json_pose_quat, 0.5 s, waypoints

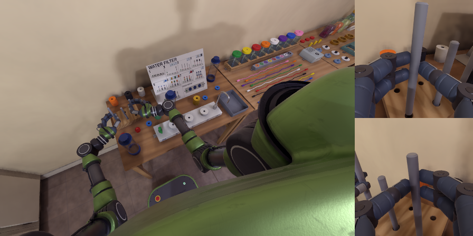R 649 2 166, 81 58 -8, 58 -82 0, 6, tips 0 -11 145, 12 13 147, -12 13 147. L 643 128 137, 90 -42 -7, -42 -91 0, 7, tips 0 13 145, 12 -11 147, -12 -11 146. Base. Camera 93 -30 830, 45 -23 -87, -45 -89 0
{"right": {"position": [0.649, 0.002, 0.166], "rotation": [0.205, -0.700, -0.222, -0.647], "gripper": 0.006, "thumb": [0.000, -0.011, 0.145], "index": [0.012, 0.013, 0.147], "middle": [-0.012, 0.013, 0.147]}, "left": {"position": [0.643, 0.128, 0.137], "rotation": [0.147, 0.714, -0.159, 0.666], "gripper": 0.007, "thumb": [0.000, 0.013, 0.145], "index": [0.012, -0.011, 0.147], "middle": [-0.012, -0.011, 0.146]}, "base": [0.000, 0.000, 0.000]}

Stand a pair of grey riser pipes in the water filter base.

{"right": {"position": [0.602, -0.089, 0.201], "rotation": [0.183, -0.707, -0.189, -0.657], "gripper": 0.000, "thumb": [0.000, 0.002, 0.140], "index": [0.012, 0.003, 0.143], "middle": [-0.012, 0.002, 0.143]}, "left": {"position": [0.619, 0.095, 0.190], "rotation": [0.173, 0.740, -0.209, 0.616], "gripper": 0.000, "thumb": [0.000, 0.001, 0.139], "index": [0.012, 0.000, 0.143], "middle": [-0.012, -0.002, 0.142]}}
